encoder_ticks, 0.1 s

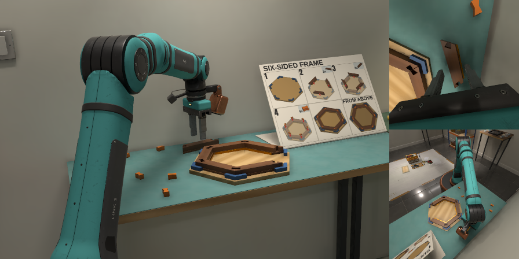R joints 22 25 79 0 77 43, 835 -315 53, 0 0 -100, 91 42 0, 50. Camera -580 -197 455, 96 -7 -26, -9 -99 -6
2300,2327,2943,2050,2920,2534,50

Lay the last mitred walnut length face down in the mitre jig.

2300,2330,2954,2050,2906,2534,50
